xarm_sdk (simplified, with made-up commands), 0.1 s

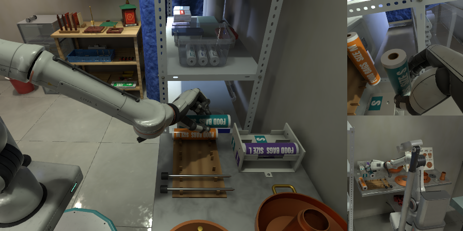R 655 301 154, 71 28 -65, -13 95 27, 41, tips 22 36 176, 34 98 178, 9 99 177, -14 60 80, -31 60 72. Base. Camera 640 -356 653, -12 80 -59, 99 14 -1
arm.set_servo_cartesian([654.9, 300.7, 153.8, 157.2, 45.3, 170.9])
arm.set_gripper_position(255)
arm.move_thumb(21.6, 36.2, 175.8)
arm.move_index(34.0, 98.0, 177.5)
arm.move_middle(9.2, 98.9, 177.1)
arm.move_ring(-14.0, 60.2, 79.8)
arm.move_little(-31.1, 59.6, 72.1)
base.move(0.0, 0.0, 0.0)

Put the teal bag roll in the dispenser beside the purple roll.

arm.set_servo_cartesian([700.4, 310.5, 162.6, 162.3, 46.1, 174.5])
arm.set_gripper_position(165)
arm.move_thumb(22.6, 53.4, 171.7)
arm.move_index(32.7, 88.7, 175.5)
arm.move_middle(8.9, 90.6, 174.8)
arm.move_ring(-14.2, 60.5, 79.6)
arm.move_little(-30.5, 59.6, 71.9)
base.move(-0.1, -0.2, 0.0)
